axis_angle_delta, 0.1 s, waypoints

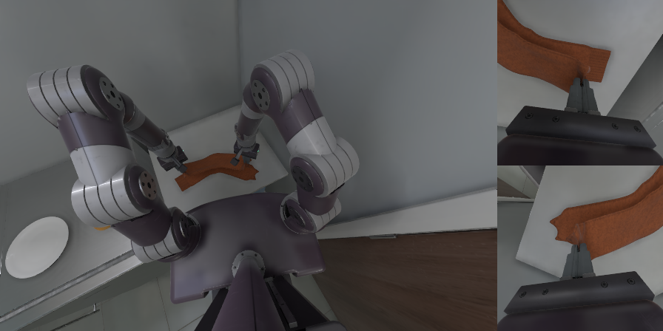R 344 -65 247, 0 0 -100, 48 87 0, 3. L 353 228 244, -2 0 -100, -43 90 0, 4. Base. Camera 2 -10 920, 42 -8 -90, -18 -98 0

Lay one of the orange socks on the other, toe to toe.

right position: -1.0 0.0 -1.1; rotation: 0.92 -0.38 0.07 0.2; gripper: 0.1
left position: -1.1 0.3 -1.0; rotation: -0.43 -0.04 -0.90 0.5; gripper: 0.2
base: 0.0 0.0 0.0
